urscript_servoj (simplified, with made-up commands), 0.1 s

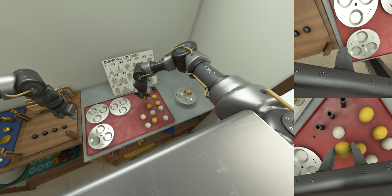R joints 81 16 -115 81 -63 -16 6, 572 -180 87, 18 -10 -98, -51 -86 0, 40. L joints 96 33 -117 99 -66 1 -55, 521 267 187, 0 0 -100, -50 -87 0, 0. Torso joints 862. Base. Head -22 54. Camera 118 -27 748, 54 -22 -81, -37 -93 0
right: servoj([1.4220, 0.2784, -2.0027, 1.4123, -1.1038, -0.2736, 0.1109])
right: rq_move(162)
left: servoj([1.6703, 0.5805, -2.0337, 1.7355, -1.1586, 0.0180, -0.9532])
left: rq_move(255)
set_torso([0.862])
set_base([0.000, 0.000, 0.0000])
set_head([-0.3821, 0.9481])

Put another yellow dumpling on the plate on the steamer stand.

right: servoj([1.4334, 0.3685, -2.0065, 1.5129, -1.0999, -0.3051, 0.1110])
right: rq_move(176)
left: servoj([1.6708, 0.5800, -2.0334, 1.7375, -1.1594, 0.0172, -0.9508])
left: rq_move(254)
set_base([0.000, 0.000, -0.0001])
set_head([-0.3835, 0.9477])
